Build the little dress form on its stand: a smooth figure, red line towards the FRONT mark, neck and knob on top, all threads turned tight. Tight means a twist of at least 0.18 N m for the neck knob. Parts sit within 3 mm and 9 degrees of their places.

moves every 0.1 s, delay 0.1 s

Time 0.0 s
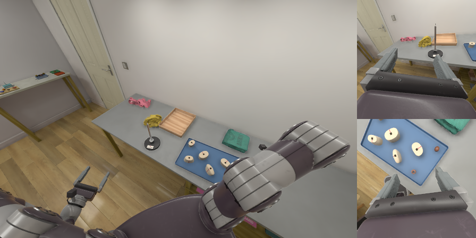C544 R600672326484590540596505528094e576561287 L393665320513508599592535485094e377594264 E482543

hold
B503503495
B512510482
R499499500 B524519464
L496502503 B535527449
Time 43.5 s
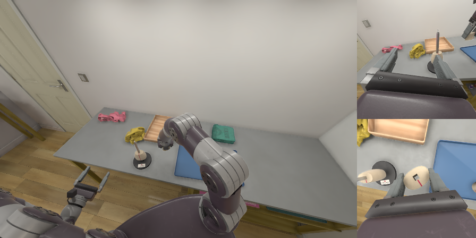C544 R477684369495593537599500514061e506577314 L393665320513508599592535485094e377594263 E482543

R477477485503511500500
R480481487503509500500
R486486491502506500500
R492491495501504500500
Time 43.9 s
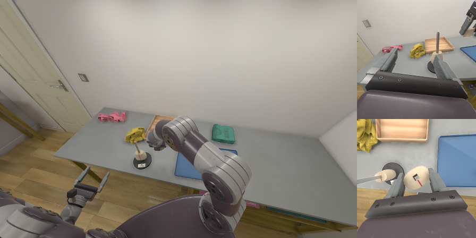C544 R468676364500591541600500500061e502574307 L393665320513507599593535485094e378594264 E482543

R493492496501504501500
R489488493502505500500
R483482489504508500500
R476476485507511499500
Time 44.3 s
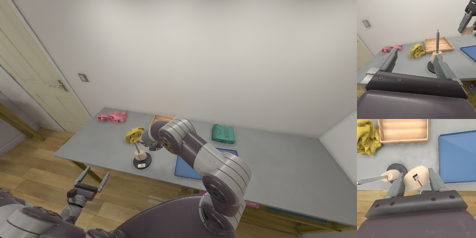C544 R463672361503590543600500492061e500572303 L393665320513508599592535485094e377594263 E482543

R472472483509513498500
R473472483510513498500
R477476485509511498500
R484482490506508499500
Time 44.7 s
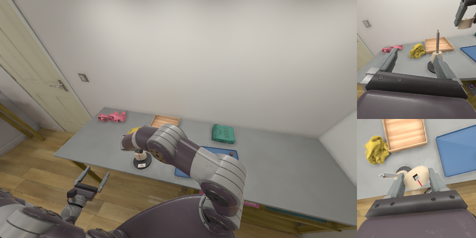C544 R452660355514584553597500474061e494572296 L393665320513508599593535485094e378594264 E482543

R491489494504505499500
R497495497
hold
hold
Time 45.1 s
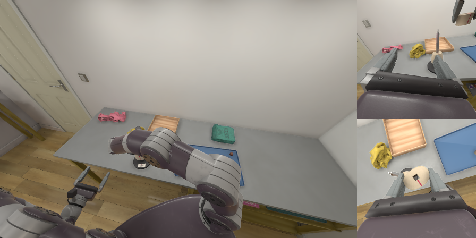C544 R448657352519581556595500468061e489573294 L393665320513508599592535485094e378594264 E482543

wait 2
R497499503
R492499507
R484500513
R477500518
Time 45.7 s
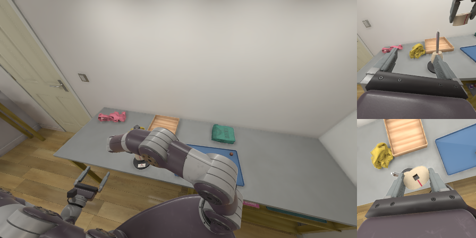C544 R445657355519581556595500468061e488575295 L393665320513508599593535485094e378594264 E482543

R473500521
R472500522
R474502520
R479505517
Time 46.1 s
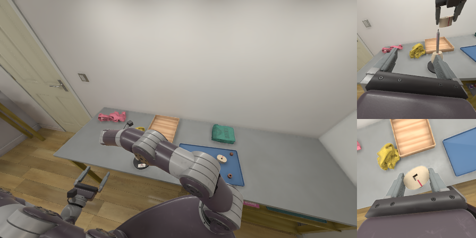C544 R433657364520581555595499468061e480583301 L393665320513508599593535485094e378594264 E482543

R488509510
R496513503
R500515500
R502516499
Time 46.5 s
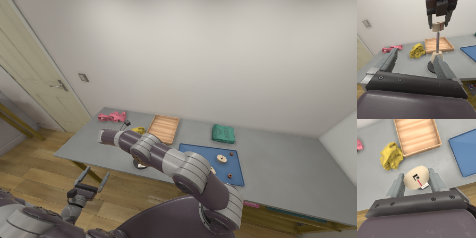C544 R428662367519581556595500468061e475592304 L393665320513508599593535485094e378594263 E482543

R502518499
R502522499
R501531499
R501539499
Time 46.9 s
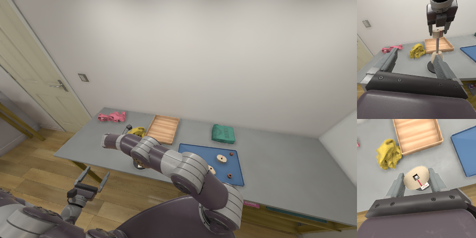C544 R428671367519581556595500468061e474597305 L393665320513508599592535485094e378594264 E482543

R501542500
R501540499
R501532499
R500523500
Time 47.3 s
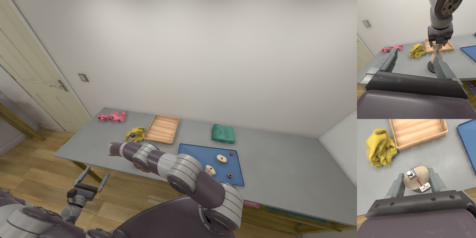C544 R429689367519581556595500468061e472609306 L393665320513508599593535485094e378594264 E482543

R500515500
R501510499500500501519
R501506499e501510499 Le499500500
R501502499500500500500
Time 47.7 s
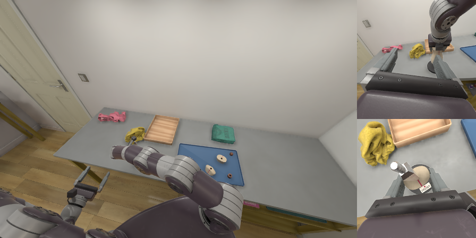C544 R428696367519581556595500468078e471615306 L393665320513508599592535485094e378594264 E482543

hold
hold
hold
hold
hold
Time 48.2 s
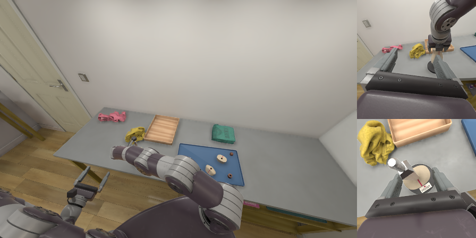C544 R429696367519581556595500468080e471617306 L393665320513508599593535485094e378593264 E482543

R500496495
R498492489
R495486480
R493481472
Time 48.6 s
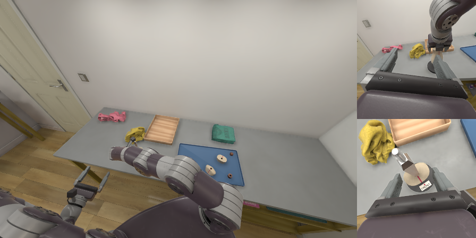C544 R428694364519581556595500468080e471615304 L393665320513508599593535485094e378593263 E482543

R495476464500502500500
R503476462500505500500
R524485473500511500500
R545496488499516500500
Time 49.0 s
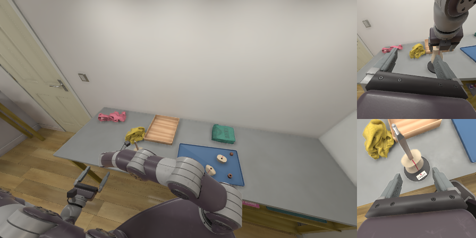C544 R427685350521580556593501464080e471605297 L393665320513507599593535485094e378593264 E482543

R556503500499518500500
R558507506499518499497
R558509507499518499500
R556509507500518499500
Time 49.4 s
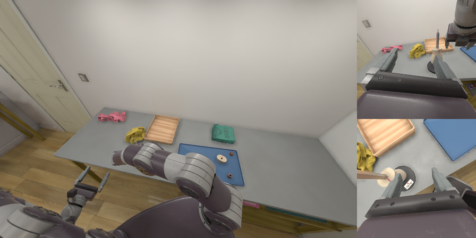C544 R449687350534581547581500441077e477597298 L393665320513508599592535485094e377593264 E482543

R550507506500516500500
R542505505500513500500
R530504503500509500500
R520503502500506499500
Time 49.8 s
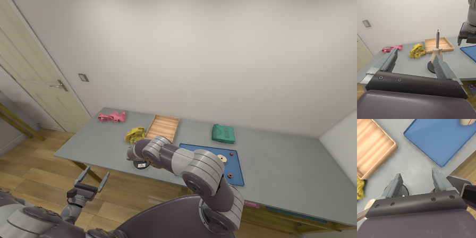C544 R468690353543581539567500426077e484594303 L393665320513508599592535485094e377593264 E482543

R515501502500505499500
R517502501500506500500
R527504502500508500500
R538506504500512500500
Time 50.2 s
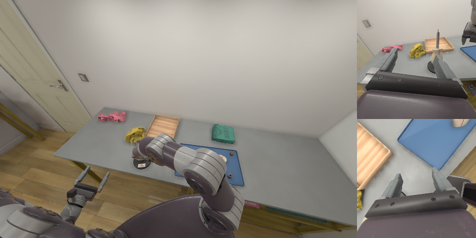C544 R476692354546581535560500420077e487594305 L393665320513508599593535485094e378593264 E482543

R547507506500515500500
R551508506500516500500
R546507505500514500500
R536505504500511500500
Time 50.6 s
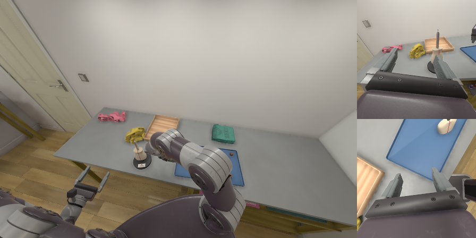C544 R495695356553581524542500409077e494594311 L393665320513508599592535485094e377593263 E482543

R525503502500508500500
R517502501500505500500
R514501501500504499500
R518502502500505499500
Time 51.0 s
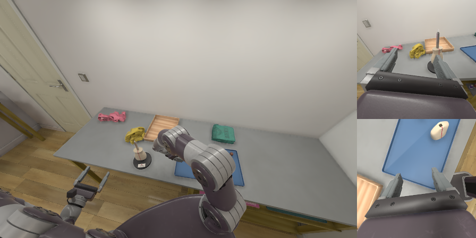C544 R505697358555582518532500405077e499594315 L393665320513508599593535485094e377594263 E482543

R528504503500509500500
R540506504500513501497
R547508506501515500500
R549508506501516500500
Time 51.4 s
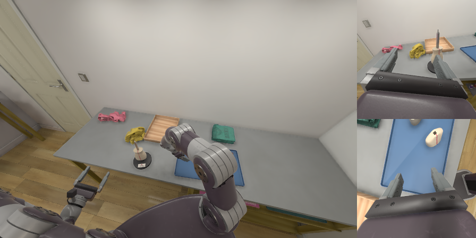C544 R518699359557582509517500401074e505595319 L393665320513508599593535485094e377594263 E482543

R543507504500514500500
R535505503500511500500
R523503502500507499500
R514501502501504499500
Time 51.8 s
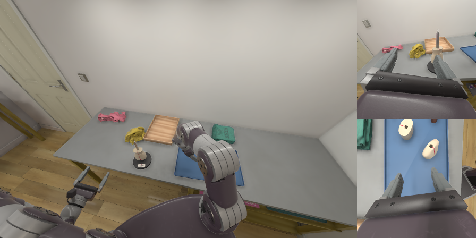C544 R535702361557582498498500400074e514598325 L393665320513508599592535485094e377593263 E482543

R514501501501504500500
R519502501500506500500
R530505503500509500500
R541507505500513500500
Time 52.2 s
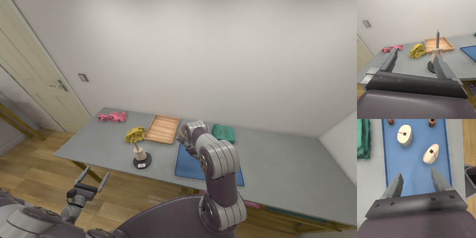C544 R542703362557582494490500401074e519599328 L393665320513508599593535485094e377594263 E482543

R549508506500516500500
R552509506500517500500
R553509506501517500500
R552508506501517500500
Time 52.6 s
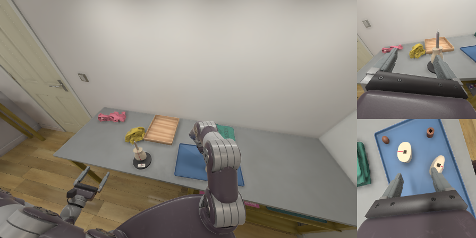C544 R562707365554582480466499406074e531604334 L393665320513508599592535485094e377593263 E482543

R546507506501515500500
R539507505500512500500
R528504503500508499500
R517502502501505499500
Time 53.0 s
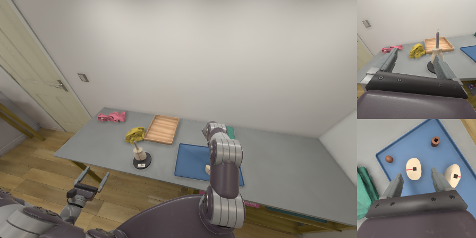C544 R580711367548582469448499415074e545612338 L393665320513508599592535485094e377593263 E482543

R508500501e504508498 Le499500501
hold
R500499499500500500500
hold
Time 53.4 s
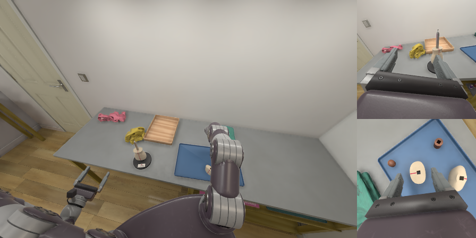C544 R583711368548582468445500417074e548615338 L393665320513508599592535485094e377594263 E482543

hold
hold
R501503499
R503508499
R505515497
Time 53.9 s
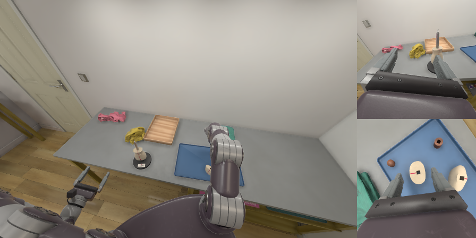C544 R584712368548582468445500417074e548616338 L393665320513508599592535485094e377594263 E482543

R507522495
R508525495
R507525495
R504518497
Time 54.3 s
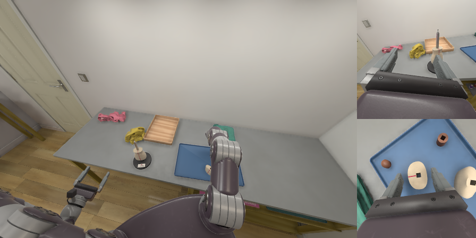C544 R586722366547582468445499417074e550623338 L393665320513508599592535485094e377594263 E482543

R501512498
hold
hold
hold
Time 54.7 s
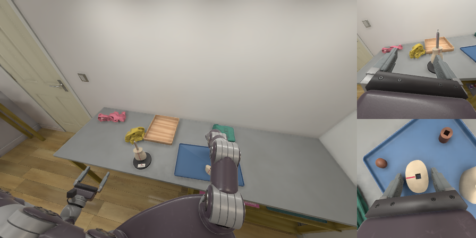C544 R587726366548582468445500417074e550629338 L393665320513508599592535485094e377594263 E482543

R501499499501500500464
hold
hold
hold
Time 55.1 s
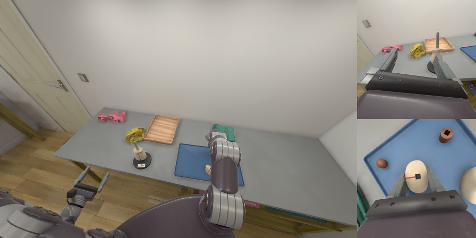C544 R587726366548582469445500417052e550628338 L393665320513508599592535485094e377594263 E482543

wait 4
R499499499
hold
hold
hold
R501494499
R500486499500499500500
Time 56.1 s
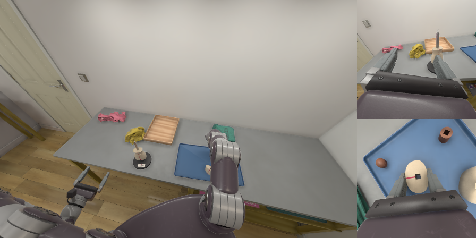C544 R587726366548582469445500417052e550628338 L393665320513508599592535485094e377594263 E482543

R496476499500496500500
R491468500499493500500
R484471501499488500500
R479477501500483500500
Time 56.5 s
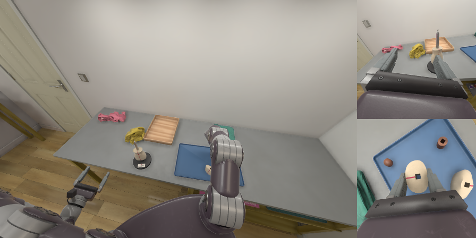C544 R584716366550582473452500412052e548618337 L393665320513508599592535485094e376594263 E482543

R476483502500481500500
R476487502500481500500
R476489502499481500500
R476489502500481500500
